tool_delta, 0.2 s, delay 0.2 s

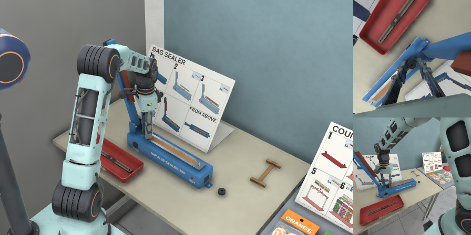R -97 1046 1243, 0 100 0, -31 0 95, 34. Base. Camera 1143, 1 62 78, 100 -1 0

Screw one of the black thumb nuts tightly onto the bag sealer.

R500499501500500429500
